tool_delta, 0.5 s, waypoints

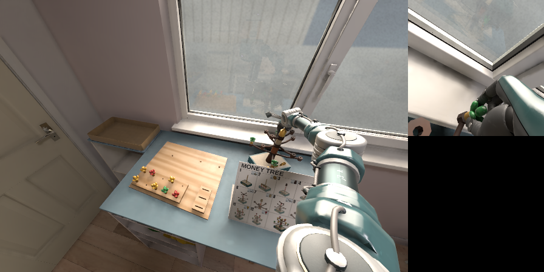R 464 547 660, 3 100 -1, 48 -1 88, 1, tips 17 36 122, 16 59 124, 6 45 63, -10 42 56, -22 42 51. Base. Head -30 40. Camera 1616, 0 65 76, 100 0 0

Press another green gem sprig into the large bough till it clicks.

R504499499501499500501t500499500i500501500m500500500r500499500l500500500 B500500499
